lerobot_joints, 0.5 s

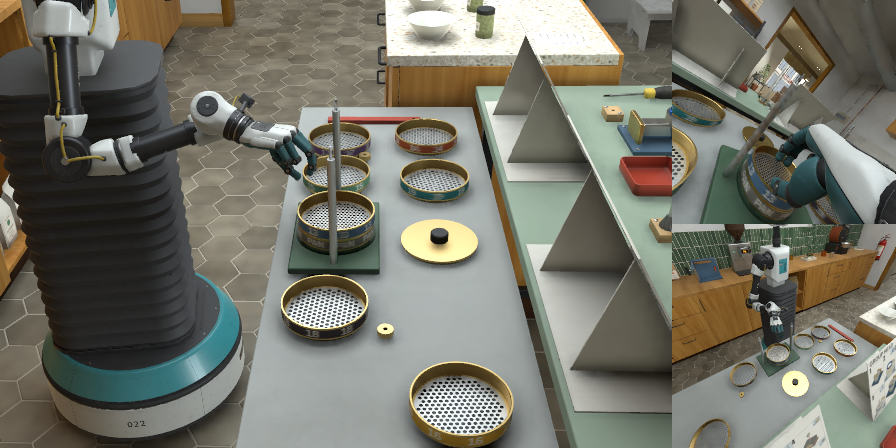R joints -8 21 115 -27 -49 52, 470 -387 125, 49 -24 -84, 74 -40 54, 22, tips 15 28 124, 24 65 125, 6 65 125, -10 40 65, -22 39 60. Torso joints 328. Base. Camera 410 -1778 878, 7 84 -54, 99 -10 -2
{"j1.pos": -7.9, "j2.pos": 21.4, "j3.pos": 115.0, "j4.pos": -27.0, "j5.pos": -48.8, "j6.pos": 51.9, "grip.pos": 23, "thumb_x.pos": 14.8, "thumb_y.pos": 28.3, "thumb_z.pos": 124.1, "index_x.pos": 23.7, "index_y.pos": 65.2, "index_z.pos": 125.5, "middle_x.pos": 6.5, "middle_y.pos": 65.4, "middle_z.pos": 125.4, "ring_x.pos": -9.7, "ring_y.pos": 40.4, "ring_z.pos": 64.6, "little_x.pos": -21.6, "little_y.pos": 38.8, "little_z.pos": 59.7, "t1.pos": 328.1, "forward.pos": 0.0, "left.pos": 0.0, "turn_left.pos": 0.0}

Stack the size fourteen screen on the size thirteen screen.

{"j1.pos": 3.3, "j2.pos": 5.2, "j3.pos": 114.3, "j4.pos": -8.7, "j5.pos": -45.6, "j6.pos": 14.7, "grip.pos": 23, "thumb_x.pos": 14.8, "thumb_y.pos": 27.9, "thumb_z.pos": 124.1, "index_x.pos": 23.7, "index_y.pos": 65.1, "index_z.pos": 125.5, "middle_x.pos": 6.5, "middle_y.pos": 65.2, "middle_z.pos": 125.3, "ring_x.pos": -9.8, "ring_y.pos": 40.5, "ring_z.pos": 65.3, "little_x.pos": -21.3, "little_y.pos": 38.9, "little_z.pos": 59.9, "t1.pos": 328.1, "forward.pos": 0.1, "left.pos": -0.1, "turn_left.pos": 0.0}
